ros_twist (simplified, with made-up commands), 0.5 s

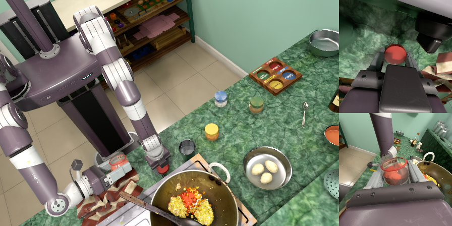R 539 4 286, -11 96 -26, 88 22 43, 63. L 497 131 13, 1 0 -100, 5 -100 0, 58. Base. Camera 1008 33 1050, -56 22 -80, 55 82 -16

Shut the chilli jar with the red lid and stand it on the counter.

right_twist: {linear: {x: -0.054, y: -0.002, z: -0.023}, angular: {x: 0.10, y: 0.25, z: 0.00}}
right_gripper: {position: 0.055}
left_twist: {linear: {x: -0.001, y: 0.000, z: 0.104}, angular: {x: 0.00, y: 0.01, z: 0.27}}
left_gripper: {position: 0.048}
cmd_vel: {linear: {x: 0.000, y: 0.000}, angular: {z: 0.000}}
